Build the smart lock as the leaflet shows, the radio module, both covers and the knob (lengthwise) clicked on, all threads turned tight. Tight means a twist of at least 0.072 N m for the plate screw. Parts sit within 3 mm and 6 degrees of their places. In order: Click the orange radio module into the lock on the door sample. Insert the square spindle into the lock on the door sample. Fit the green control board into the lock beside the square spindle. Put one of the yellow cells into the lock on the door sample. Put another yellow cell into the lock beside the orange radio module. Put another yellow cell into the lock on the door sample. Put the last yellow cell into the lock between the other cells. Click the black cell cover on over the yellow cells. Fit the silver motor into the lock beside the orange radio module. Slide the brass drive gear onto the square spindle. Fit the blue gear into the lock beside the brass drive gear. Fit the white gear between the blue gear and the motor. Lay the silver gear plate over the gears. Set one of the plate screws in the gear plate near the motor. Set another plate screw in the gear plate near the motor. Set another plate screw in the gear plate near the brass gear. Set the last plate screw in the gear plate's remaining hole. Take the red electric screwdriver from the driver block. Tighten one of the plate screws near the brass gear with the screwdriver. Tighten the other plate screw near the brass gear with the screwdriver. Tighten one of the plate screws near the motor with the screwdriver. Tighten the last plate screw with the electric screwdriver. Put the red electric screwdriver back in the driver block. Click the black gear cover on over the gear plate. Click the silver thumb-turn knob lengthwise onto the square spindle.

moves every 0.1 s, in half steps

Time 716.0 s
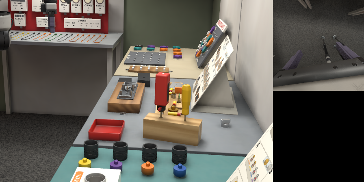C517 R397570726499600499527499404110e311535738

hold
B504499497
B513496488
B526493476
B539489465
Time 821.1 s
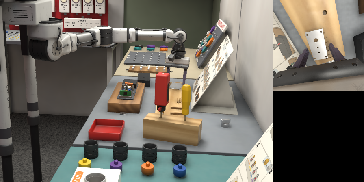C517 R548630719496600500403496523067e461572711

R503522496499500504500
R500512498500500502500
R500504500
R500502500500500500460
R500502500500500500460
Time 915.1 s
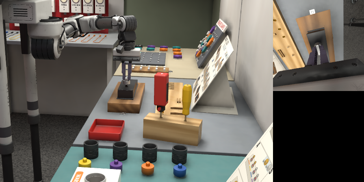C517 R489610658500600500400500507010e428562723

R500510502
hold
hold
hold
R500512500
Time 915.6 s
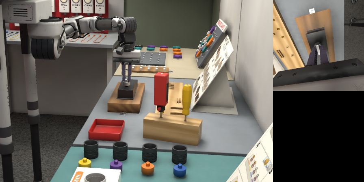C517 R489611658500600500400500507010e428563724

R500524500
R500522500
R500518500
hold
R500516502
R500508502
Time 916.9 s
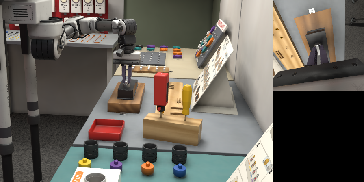C517 R489613658500600500400500508010e428563724

hold
hold
hold
R500496500
R500482500
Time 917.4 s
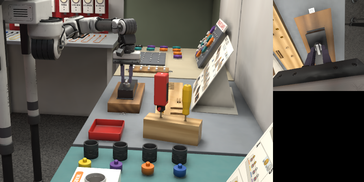C517 R489612658500600500400500507020e428563724

R500464498500500500513
R506450491
R513438484500500500525
R519424477e534452484
R524416472500500500522e539444479
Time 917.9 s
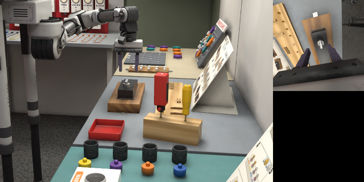C517 R491598655500600500400500507058e433555721

R522428474e535452480
R514452480
R508476491
hold
hold
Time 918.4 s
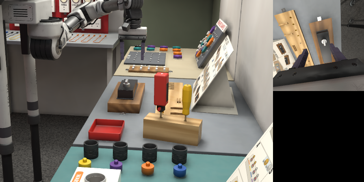C517 R495586651500600501400500508070e438548718

hold
hold
hold
hold
hold
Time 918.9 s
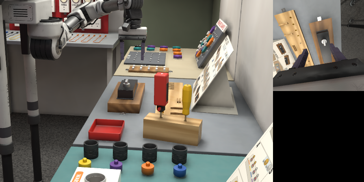C517 R495587651500600501400500508070e438548718

hold
hold
hold
hold
hold
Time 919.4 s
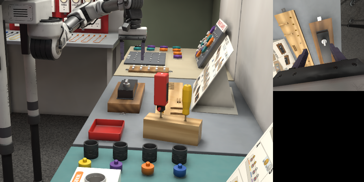C517 R495587651500600501400500508070e438548718

done
